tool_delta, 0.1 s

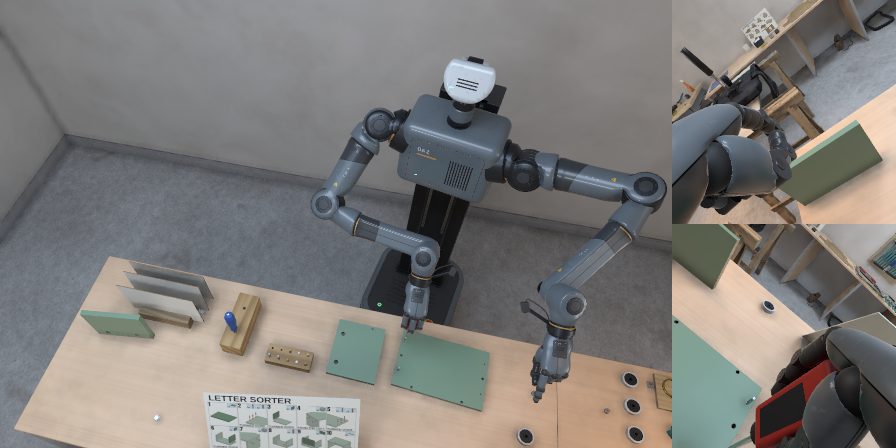R 241 1432 620, -3 100 -4, -23 -5 -97, 34, tips 1 18 121, 25 64 124, 6 73 125, -14 67 121. L 521 1297 407, -2 99 -14, 16 14 98, 0, tips 36 -77 95, 30 -110 121, 6 -40 65, -13 -38 59. Base. Camera 1638, 0 83 56, 100 0 0

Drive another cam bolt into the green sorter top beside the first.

R500499499500500500485t514545484i499476490m500481494r501493498 L500500500 B500500500
